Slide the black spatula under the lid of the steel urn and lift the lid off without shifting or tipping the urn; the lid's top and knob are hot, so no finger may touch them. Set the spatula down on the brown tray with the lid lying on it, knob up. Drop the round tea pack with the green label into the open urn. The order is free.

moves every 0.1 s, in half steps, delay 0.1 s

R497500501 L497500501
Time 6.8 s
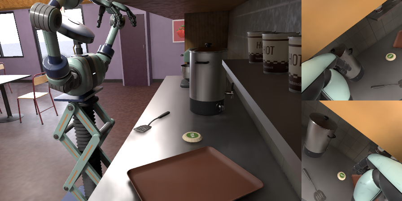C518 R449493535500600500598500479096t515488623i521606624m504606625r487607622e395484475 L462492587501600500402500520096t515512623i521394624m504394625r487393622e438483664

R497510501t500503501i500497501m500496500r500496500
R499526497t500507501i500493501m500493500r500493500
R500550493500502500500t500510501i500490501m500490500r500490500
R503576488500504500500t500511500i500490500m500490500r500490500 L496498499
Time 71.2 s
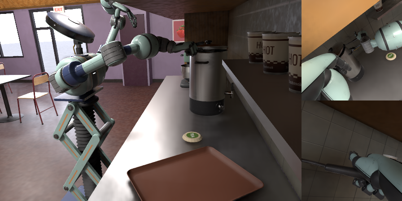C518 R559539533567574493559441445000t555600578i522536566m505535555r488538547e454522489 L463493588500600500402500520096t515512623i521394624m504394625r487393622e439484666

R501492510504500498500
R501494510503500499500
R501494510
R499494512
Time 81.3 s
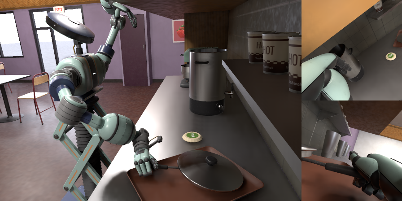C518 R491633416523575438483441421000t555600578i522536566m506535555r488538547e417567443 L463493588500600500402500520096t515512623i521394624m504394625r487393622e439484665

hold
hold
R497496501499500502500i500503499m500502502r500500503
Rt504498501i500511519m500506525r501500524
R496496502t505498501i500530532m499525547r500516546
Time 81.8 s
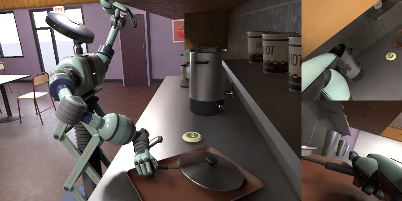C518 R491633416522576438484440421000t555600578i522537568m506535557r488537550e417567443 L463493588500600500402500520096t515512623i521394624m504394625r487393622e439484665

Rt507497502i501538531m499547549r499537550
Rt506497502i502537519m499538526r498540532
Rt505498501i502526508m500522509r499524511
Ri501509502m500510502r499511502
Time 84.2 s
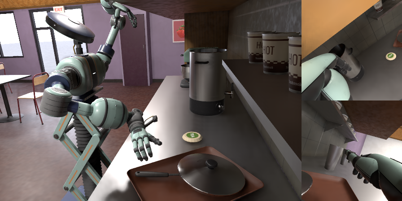C518 R493609419531578445497443418000t565596580i523581605m504584611r487578606e404556438 L463493588500600500402500520096t515512623i521394624m504394625r487393622e439484666

R531430547510424509500e433480489
R534432550510422509500e448484494
R536436551510424509500e463488497
R540446558504428512500e499482502
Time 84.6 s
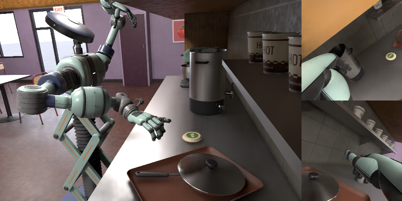C518 R500594430548583472545450426000t565596580i523581605m504584611r487578606e386553434 L462493588500600500402500520096t515512623i521394624m504394625r487393622e439484666

R546460567492434516500e538478504
R558486582473446523500e583468510
R563512596456458526500e619460520
R566530607448462528500e637458532
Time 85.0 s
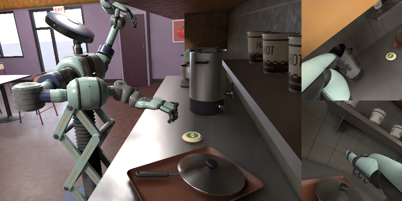C518 R511587445545589489579455459000t565596580i523581605m504584611r487578606e388549435 L462493588500600500402500520096t515512623i521394624m504394625r487393622e439484666

R564538606446462526500e643462546
R560548601451458523500e631470552
R554558595458454520500
R551566590465448520500
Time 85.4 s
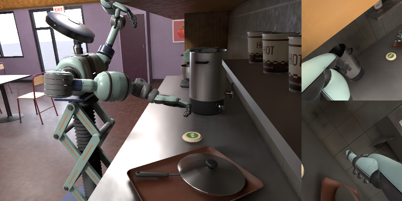C518 R525595466534588466594465502000t565596580i523581605m504584611r487578606e413541442 L463493588500600500402500520096t515512623i521394624m504394625r487393622e439484666

R551570585469444520500
R549570581472444520500
R545564576476448518500e588516566
R535550560482460512500e569520556
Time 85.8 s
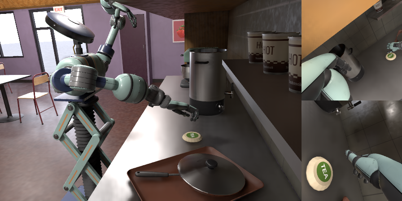C518 R537610484536584458588485545000t565596580i523581605m504584611r487578606e432540453 L463493588500600500402500520096t515512623i521394624m504394625r487393622e439484666

R519532539488472507500e552518545
R505514521495486504500e531514528
R498504506499496502500
hold
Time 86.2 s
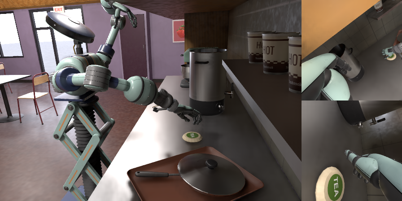C518 R543618494539582458576496565000t565596580i523581605m504584611r487578606e440542460 L463493588500600500402500520096t515512623i521394624m504394625r487393622e439484666

hold
R494500501
hold
Rt503497501i500502501
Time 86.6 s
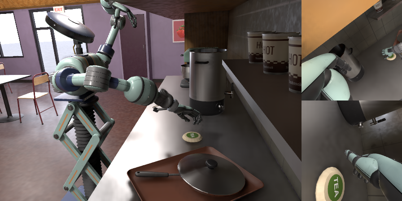C518 R544618494539582458576496565000t565596580i523581605m504584611r487578606e440543460 L463493588500600500402500520096t515512623i521394624m504394625r487393622e439484666

Rt516476512i500513506m500507502r500503501
Rt514441529i499531508m500522504r500512503
Rt488411535i498539502m500530501r500533505
Rt447400518i498532495m500529497r501538502
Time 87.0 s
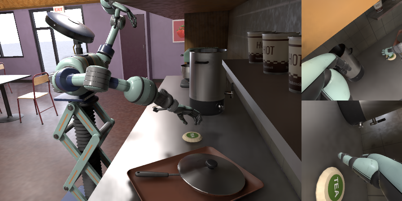C518 R543618494539582458576496565009t579571594i523596612m504594614r487583608e440543460 L463493588500600500402500520096t515512623i521394624m504394625r487393622e439484666

Rt439425498m500523494r501530497
Rt458460488i500507497m500515495r500517493
Rt482485490r500511494
Rt496495496
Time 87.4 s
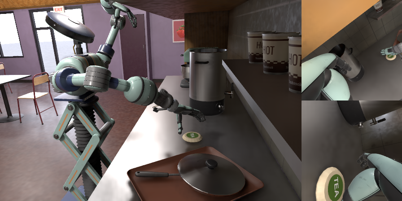C518 R543618494539582458576496565096t521469610i521628607m504627609r488624608e440543460 L463493588500600500402500520096t515512623i521394624m504394625r487393622e439484666

hold
Rt498500499
R494502501t498503503i500497503m500497503r500497503
R494508501t499506506i500493506m500494506r500494506
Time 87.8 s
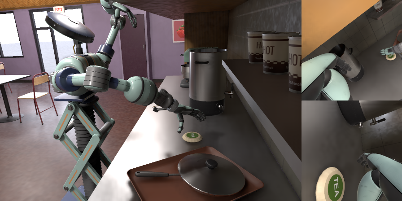C518 R543618494539582458576496565096t516464607i521630607m504630608r488630604e440543460 L463493588500600500402500520096t515512623i521394624m504394625r487393622e439484666

R494510501t500509508i500490508m500491508r500491508
R497510501t500511507i500489508m500489508r500490508
R497510501t500509506i500495504m500495504r500495504
R496512502t500506503i500496503m500495503r500495504
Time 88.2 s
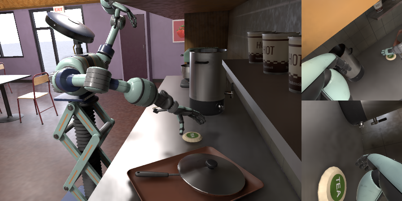C518 R544620494539582458576496565096t515473615i521619615m504620617r488621613e441544460 L463493588500600500402500520096t515512623i521394624m504394625r487393622e439484666

R494512501t500499500i500499500m500499500
R494510501t500505501i500492503m500495501
R494510501t500495496i500499501m500499501
R494510501t500498499
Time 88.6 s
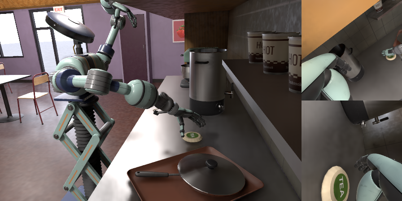C518 R544623494539582458576496565096t515479618i521614618m504616619r488616617e441546460 L463493588500600500402500520096t515512623i521394624m504394625r487393622e439484666

R494512501t500502502i500503499m500502500
R494512501t500515506i500494502m500497501
R494510501t500500499i500500501m500500501
R494510501t500499499i500500501m500499500
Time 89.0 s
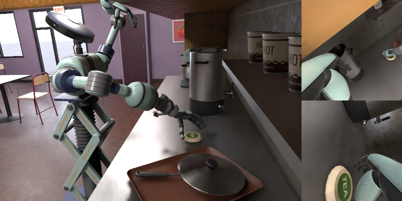C518 R544625494539582458576497565096t515482620i521613619m504615620r488616617e441548460 L463493588500600500402500520096t515512623i521394624m504394625r487393622e439484666

R494510501t500494498i500503499m500501500
R494510501
R497510501t500498499
R497510501
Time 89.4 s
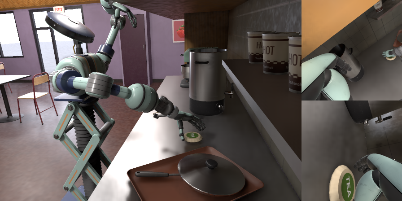C518 R543627494539582458576497565096t515480619i521615619m504615620r488616617e442549460 L463493588500600500402500520096t515512623i521394624m504394625r487393622e439484666

R496510502
R493512503
R493512503
R494510501
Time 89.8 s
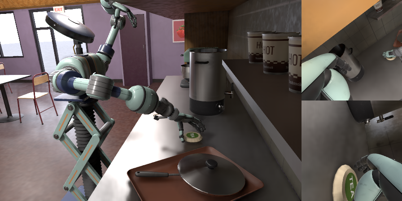C518 R544630494539582458576496565096t515479618i521615619m504615620r488616617e442551460 L463493588500600500402500520096t515512623i521394624m504394625r487393622e439484666

R496510499
R494510501
R494512501
R494512501
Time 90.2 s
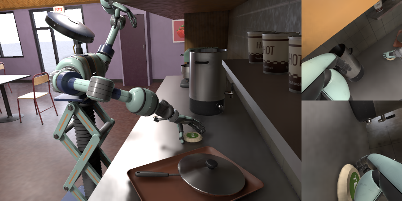C518 R544632494539582458576496565096t514479618i521615619m504615620r488616617e442553460 L463493588500600500402500520096t515512623i521394624m504394625r487393622e439484666

R496496499 L497500501
Rt503501501i501499500
hold
hold
